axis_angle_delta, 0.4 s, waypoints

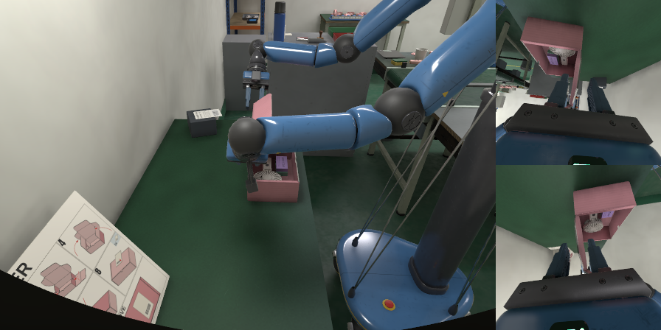R 637 -168 193, 4 71 -70, -100 0 -5, 36. L 636 191 193, 4 -71 -70, 100 0 5, 38. Base. Camera 592 887 648, 5 -83 -56, -100 -6 -1

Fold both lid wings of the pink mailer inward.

right position: 0.3 0.9 -3.1; rotation: -0.69 -0.11 -0.72 0.7; gripper: 3.3
left position: 0.2 -0.7 -3.0; rotation: 0.60 -0.66 0.45 0.2; gripper: 3.4
base: 0.0 0.0 0.0
